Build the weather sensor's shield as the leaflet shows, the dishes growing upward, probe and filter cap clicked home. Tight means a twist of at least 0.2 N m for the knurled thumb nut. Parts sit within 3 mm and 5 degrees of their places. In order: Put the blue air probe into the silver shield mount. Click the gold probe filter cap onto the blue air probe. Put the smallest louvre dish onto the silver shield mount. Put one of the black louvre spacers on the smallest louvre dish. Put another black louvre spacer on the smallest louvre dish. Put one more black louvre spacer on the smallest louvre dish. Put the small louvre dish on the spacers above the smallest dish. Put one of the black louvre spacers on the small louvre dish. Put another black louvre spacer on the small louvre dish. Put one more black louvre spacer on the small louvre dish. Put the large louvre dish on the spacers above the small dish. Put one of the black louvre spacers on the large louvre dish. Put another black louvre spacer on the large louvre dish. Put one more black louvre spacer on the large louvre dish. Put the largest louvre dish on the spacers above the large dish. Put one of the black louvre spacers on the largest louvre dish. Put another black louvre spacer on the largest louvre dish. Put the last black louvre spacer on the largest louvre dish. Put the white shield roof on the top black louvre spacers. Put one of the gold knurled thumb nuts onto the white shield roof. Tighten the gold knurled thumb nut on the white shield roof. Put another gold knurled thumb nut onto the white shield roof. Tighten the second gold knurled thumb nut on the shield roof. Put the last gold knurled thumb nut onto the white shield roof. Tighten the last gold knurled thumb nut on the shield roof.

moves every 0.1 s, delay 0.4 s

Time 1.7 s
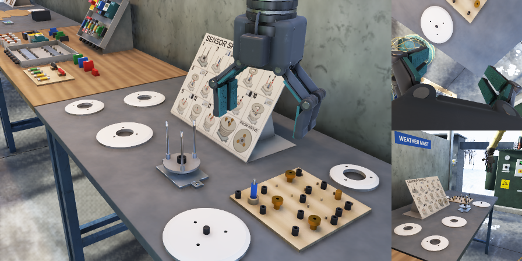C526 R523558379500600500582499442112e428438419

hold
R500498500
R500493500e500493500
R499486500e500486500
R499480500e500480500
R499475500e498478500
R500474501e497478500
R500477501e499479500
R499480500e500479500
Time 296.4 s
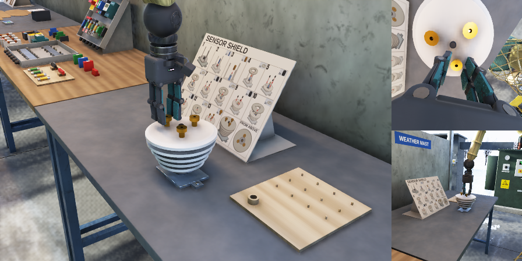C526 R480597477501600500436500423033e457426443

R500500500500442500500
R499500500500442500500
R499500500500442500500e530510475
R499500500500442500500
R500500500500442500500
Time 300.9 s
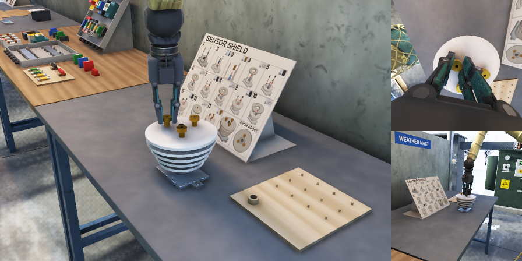C526 R481597477500600500600500494021e488435417

R499499500499559500500
R499499500499559500500
R499499500499559500500
R499499500499559500500
R499499500499559500500e475497521
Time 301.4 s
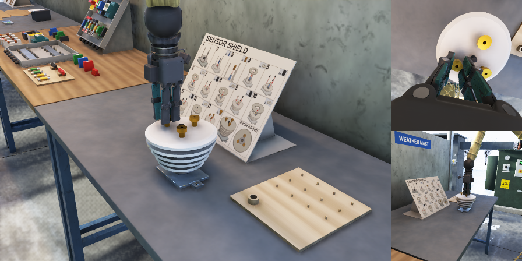C526 R481597477500600500538500407021e472429431

R499499500499559500500
R499499500499560500500e477499518
R499499500499560500500
R499499500499559500500
R499499500500559500500e476502518
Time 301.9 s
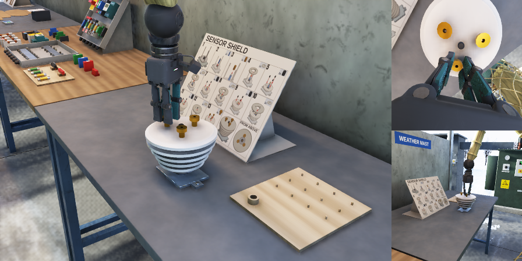C526 R481597477500600500433500426021e458426442

R499499500500559500500e476502518
R499499500499559500500e474504519
R499499500499552500500e471505521
R499499500500539499500e469507521
R499499500500524499500
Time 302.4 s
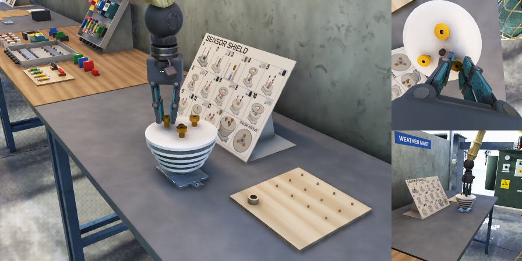C526 R480597477500600500404500528021e446427451

R499499500499510500500
R499499500499502500500
hold
hold
R499499500500489500512
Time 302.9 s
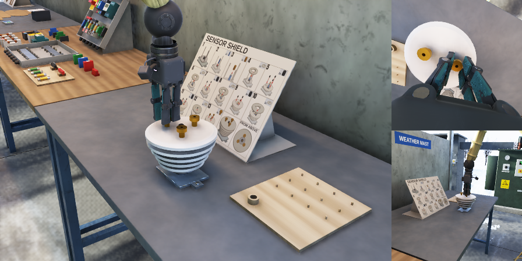C526 R480597477500600500439500579021e435429459

R499499500500476500500
R499499500500460500500
R500500500500447500500
R500500500500442500500
R500500500500442500500e527496481
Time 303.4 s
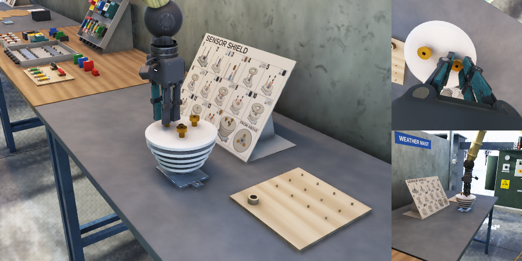C526 R480597477500600500427500568032e437429457

R499500500500442500500
R500500500500442500500
R500500500500442500500
R499500500500442500500e523500482
R499500500500442500500
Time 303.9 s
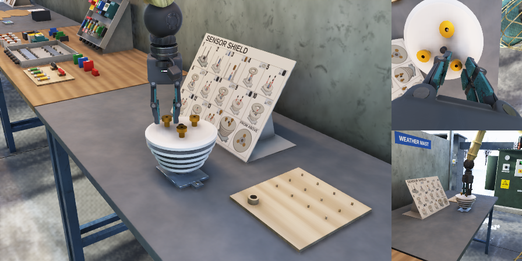C526 R480597477500600500405500470033e450427448

R500499500500442500500
R500499500500442500500
R500500500500442500500e526504479
R500500500500442500500
R500500500500442500500
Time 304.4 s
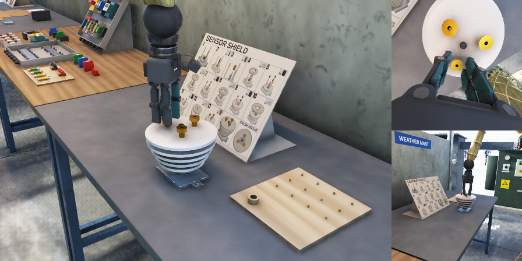C526 R480597477500600500483500401033e462427439

R500500500500442500500e529509475
R499499500500442500500
R500499500500442500500e533514471
R500500500500442500500
R500501500500442500500e532520471
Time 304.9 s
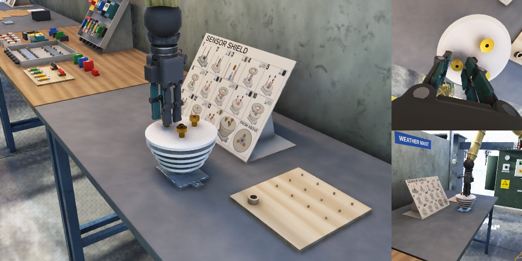C526 R480598477500600499580499440033e477430427

R499500500500442500500
R499500500500443500500e527521473
R499499500500444500500
R500500500500445500500
R500500500500446500500e519518481
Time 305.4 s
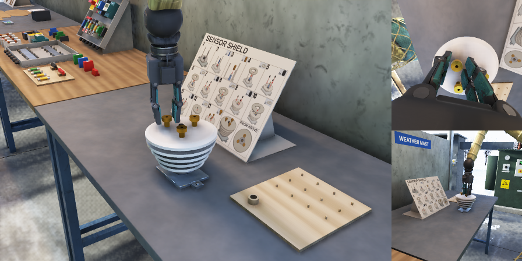C526 R480598477501600499590500544033e494439412

R499500500500447500500
R499500500500447500500e515516484
R499500500500447500500
R499500500500447500500
R499500500500447500500e510514488
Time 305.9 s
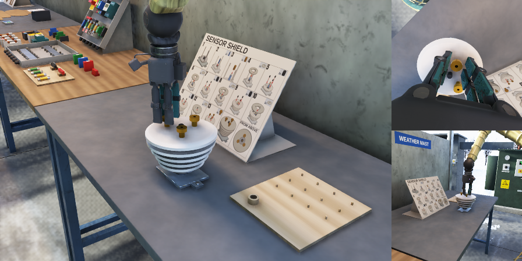C526 R480597477501600499508500600033e504449401

R499500500500448501500
R500500500500451501500
R500500500500460500500e506509494
R499499500500471500481
R499499500500485500500
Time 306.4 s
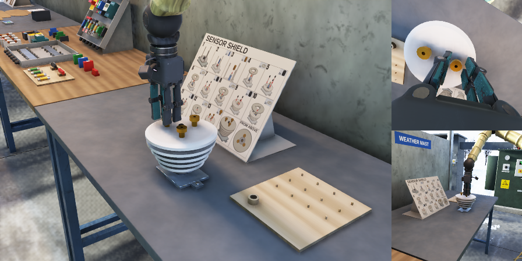C526 R480598477500600499421501561033e510457395

R500500500500499500500
R499500500500511500500
R499500500500521500500e498496502
R499500500500534500500
R499500500500546500490e494491507
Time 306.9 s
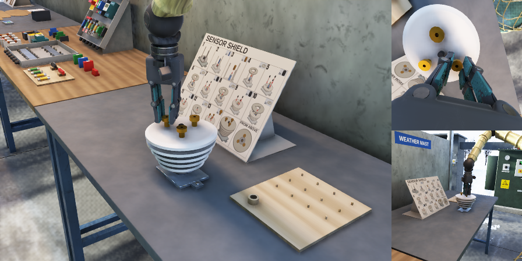C526 R481598477500600499402500522022e512460393

R499500500500551500500
R499500500500551500500e491488510
R499500500500551500500e491488511
R499500500500552500500e489487512
R499500500499553500500e488486514
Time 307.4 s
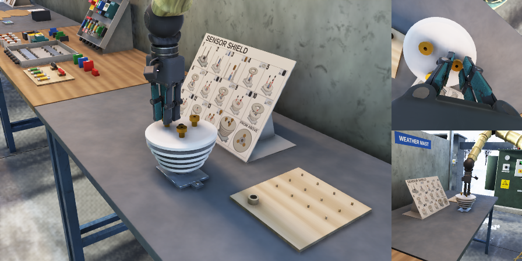C526 R481598477500600500438500578022e509455396

R499500500499554500500
R499500500499554500500e484483518
R499500500499555500500e482483519
R499500500500556500500e480482521
R499500500500557499500
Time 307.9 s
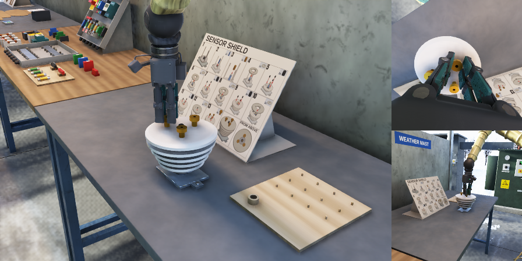C526 R481598477500600500531500595021e503448403

R499500500499558500500e473480527
R499500500499559500500e472482527
R499500500499559500500
R499500500499559500500
R499500500499559500500e467486530
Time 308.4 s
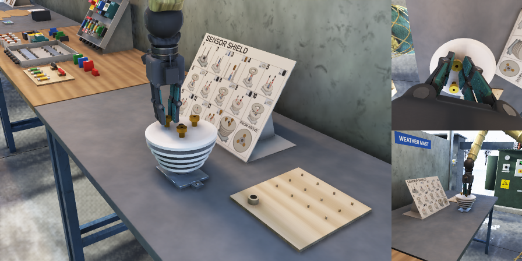C526 R481598477500600500598500520021e491437414

R499500500499559499500
R499500500499558499500e469491527
R499500500499558500500
R499500500499559500500
R499500500499559500500
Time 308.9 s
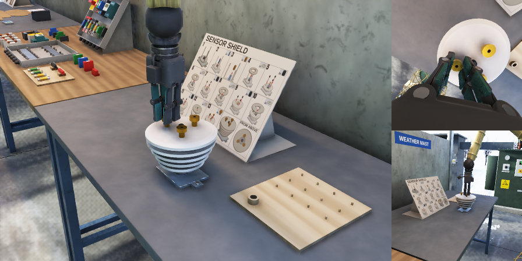C526 R481598477500600500561500421021e474429429

R499500500499558500500
R499500500499558500500e477499518
R499500500499558500500
R499500500500559500500
R499500500500559500500e478501518
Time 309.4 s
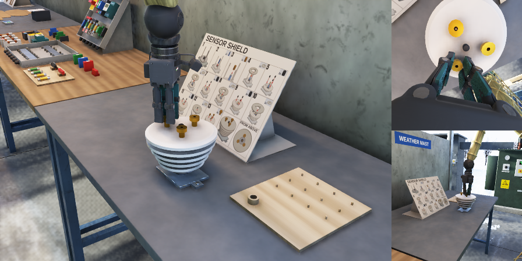C526 R481598477500600500457500410021e461427440

R499500500499558500500
R499500500499558500500e475503519
R499500500499559500500
R499500500500557500500
R499500500500546499500
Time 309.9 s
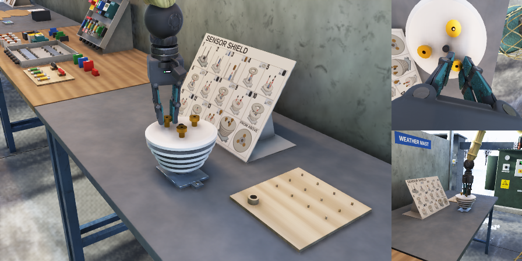C526 R480598477500600500400500498021e449427449

R499500500499532499500e472507520
R499500500499517500500
hold
R499500500500501500500
hold
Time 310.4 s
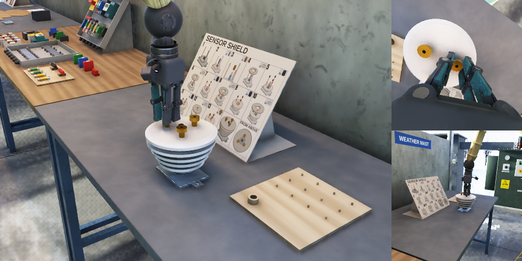C526 R480598477500600500438500578021e436429459

hold
R499500500500488500512
R499500500500475500500
R500500500500460500500
R500499500500448500500
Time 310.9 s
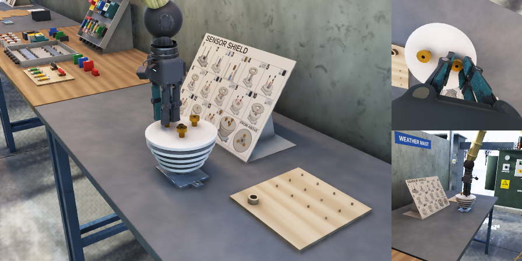C526 R480598477500600500442500582021e434430460

R500499500500442500500
R500499500500441500500
R499500501500441500500
R500500500500442500500
R500500500500442500500e524499482
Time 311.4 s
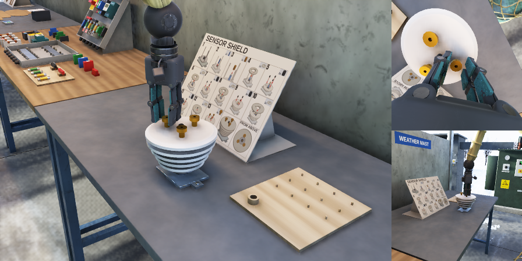C526 R480598477500600500402500517033e444428453

R500500500500442500500
R499500500500442500500
R499500500500442500500
R499499500500442500500e525502480
R500499500500442500500
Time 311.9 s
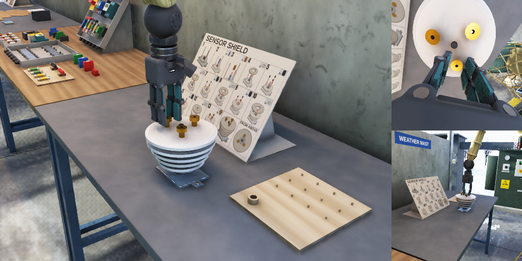C526 R480598477500600500440500420033e456427444

R501500500500442500500
R500500500500442500500
R499500500500442500500e529509475
R499500500500441500500
R500500499500442500500
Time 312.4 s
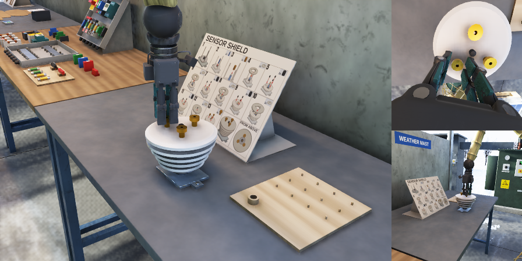C526 R480598477500600500545499411033e469428434

R500500500500442500500e533516470
R500500500500442500500
R500500500500444500500
R500500500500455500500e523516479
R499500500500469500481
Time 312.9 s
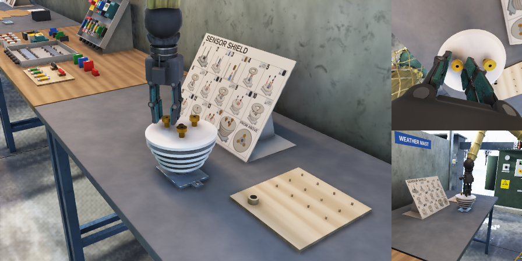C526 R480598477501600499600499500033e486434420

R499499500500486500500
R499499500500500500500
R499500500500511500500
R499500500500521500500
R499500500500536500500e484488515
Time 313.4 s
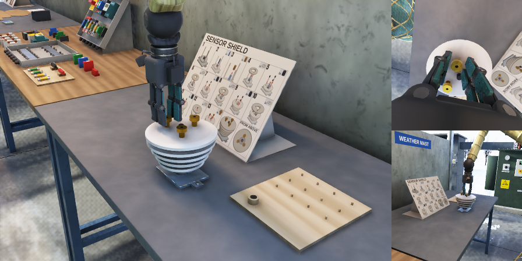C526 R481598477501600499576500565021e496441410

R499500500500550500490
R499500500500557500500
R499500500499558500500e469484529
R499500500499557500500
R499500500499557500500e469488527
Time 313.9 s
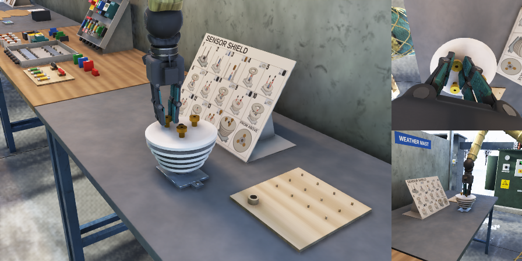C526 R481598477500600500598500517021e489436417

R499500500499557499500e470490526
R499500500499558499500
R499500500500558500500
R499500500500557500500
R499500500499557500500
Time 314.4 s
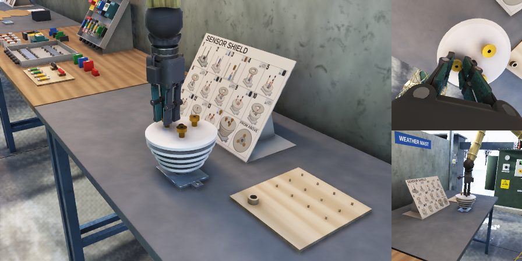C526 R481598477500600500561500421021e473429430

R499500500499557500500
R499500500499557500500e478499518
R499500500499557500500
R499500500499557500500
R499500500499557500500e478501517
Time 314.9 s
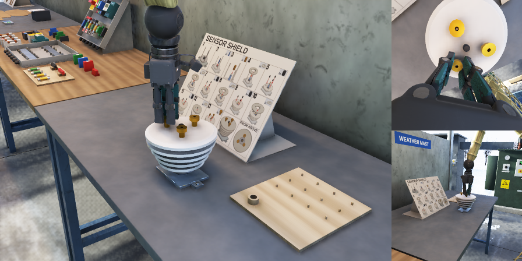C526 R481598477500600500459500409021e459427441

R499500500500558500500
R500500500500486500500
R499500500500461500500
hold
hold
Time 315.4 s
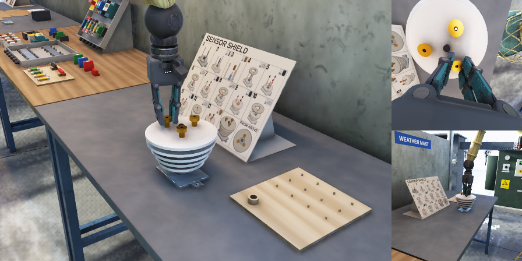C526 R480598477500600500400500492022e448427450

hold
R499499500500512500500
R500498500500527500500
R499498500499533500500
R499498500499531499500
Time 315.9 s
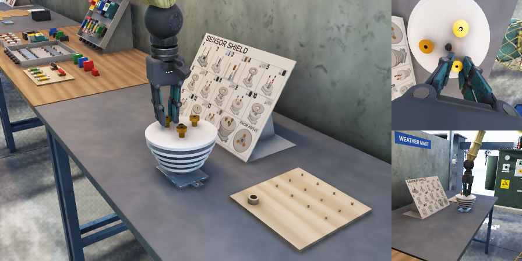C526 R480598477500600500408500460021e452427447

R499499500500520499500
hold
hold
R500499500500501500513
hold
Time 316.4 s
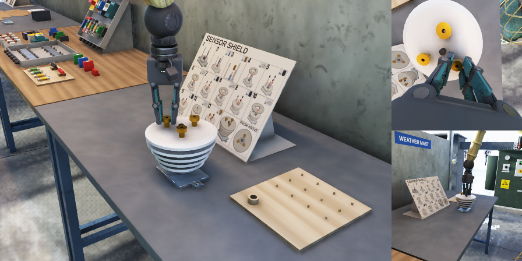C526 R480598477501600500400501506023e445428452

hold
hold
R500499500
R499494500
R499487500500500500540
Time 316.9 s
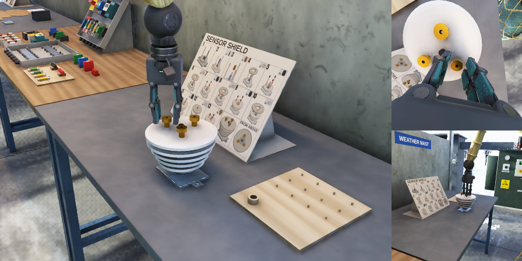C526 R480598477501600500400501508036e445427452

R498477498500496500540
R495469497500491500540
R492467495500483500540
R488468492499474500532e492474472
R486469491499467500500e496474468
R485471489500464501500e496475467
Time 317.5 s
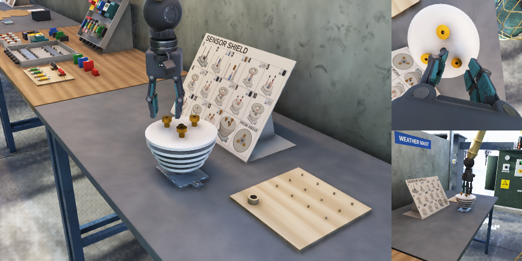C526 R480590477501600500400501504072e440421447

R484473489500464501500e497478467
R485475490500467500500e498480468
R488480492499473500500e499485473
R491486495499480500500e499490480
R495492497499488501500e500494488
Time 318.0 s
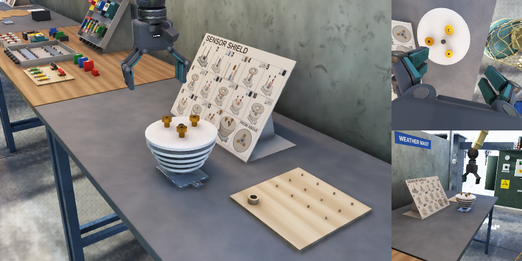C526 R473574472500600500413500450112e436407430

R497495499500495501500
hold
R499500500500500500500
R500500500
hold
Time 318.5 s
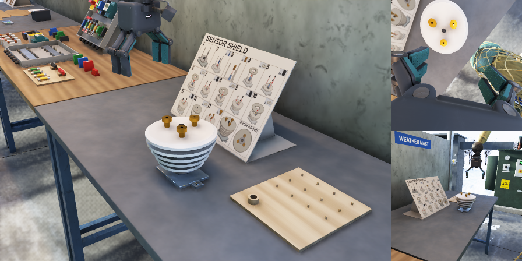C526 R468565469500600500439500421111e436401421

hold
hold
hold
hold
hold
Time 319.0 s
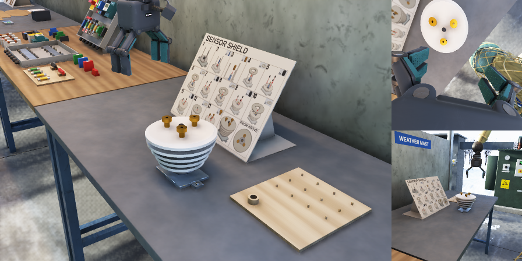C526 R468565469500600500439500421112e436401421

hold
hold
hold
hold
